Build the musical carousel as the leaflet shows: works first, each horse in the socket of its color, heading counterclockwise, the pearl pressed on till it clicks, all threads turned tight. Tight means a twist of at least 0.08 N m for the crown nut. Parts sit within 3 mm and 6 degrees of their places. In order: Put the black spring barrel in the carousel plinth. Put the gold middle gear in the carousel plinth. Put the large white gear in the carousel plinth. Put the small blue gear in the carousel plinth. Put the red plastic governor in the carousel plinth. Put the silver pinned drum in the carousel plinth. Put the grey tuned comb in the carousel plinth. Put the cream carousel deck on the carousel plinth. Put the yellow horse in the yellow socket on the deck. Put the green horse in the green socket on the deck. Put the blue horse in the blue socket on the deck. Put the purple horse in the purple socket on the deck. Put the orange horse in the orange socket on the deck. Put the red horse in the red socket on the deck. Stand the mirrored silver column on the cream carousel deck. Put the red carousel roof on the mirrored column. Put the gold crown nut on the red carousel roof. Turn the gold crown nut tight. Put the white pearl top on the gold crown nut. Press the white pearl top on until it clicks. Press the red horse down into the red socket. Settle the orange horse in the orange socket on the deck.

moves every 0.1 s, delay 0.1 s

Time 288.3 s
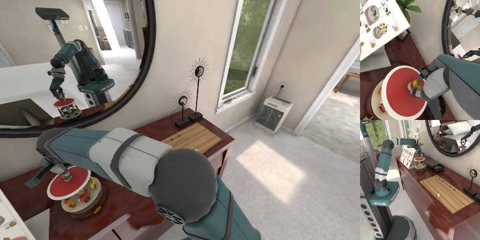C537 R392613317500600500408500540011t515529624i515565625m506545569e500547275

Rt500496500i501504500
Rt493498500i507502500
Rt486503500i512497500
Rt484507500i515493500
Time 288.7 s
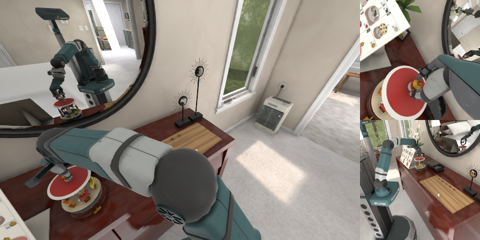C537 R392613317500600500408500540017t512525625i519569625m506545569e500547275

Rt488509500i510492500
Rt496509499i503492499
Rt504509499i497491498
Rt508509499i495491498
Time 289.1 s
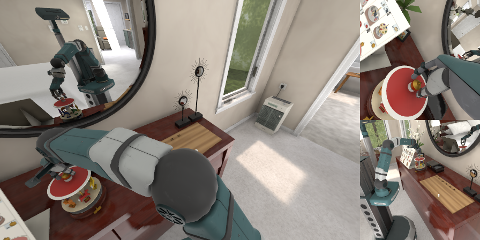C537 R392613317500600500408500540003t498534624i531560625m506545569e500547275

Rt508504500i496495499
Ri495496499
Rt508503499i495496498
Rt509503499i494496498
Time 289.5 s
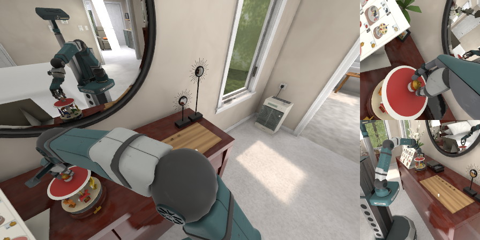C537 R392613317500600500408500540003t502534624i527559626m506545569e500547275

Rt511504499i494496498
Rt511505499i493496498
Rt511506498i494495498
Rt510507498i495493498
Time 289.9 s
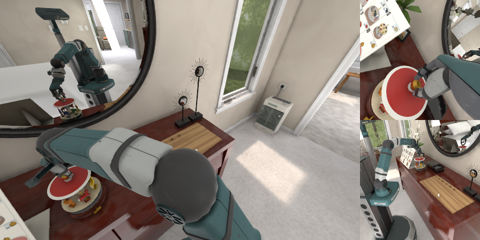C537 R392613317500600500408500540009t508530625i520564626m506545569e500547275

hold
Rt504499500i497501500
Rt502496499i498504499
Rt501495499i499504499
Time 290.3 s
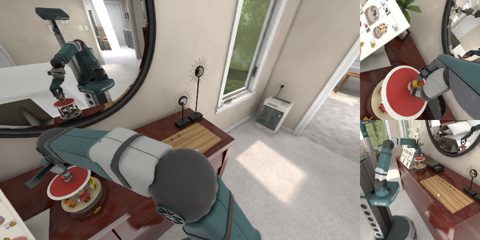C537 R392613317500600500408500540012t515528625i515566626m506545569e500547275

Rt496497500i504503500
Rt489501500i510499500
Rt484506500i514494500
Rt485508500i513492500
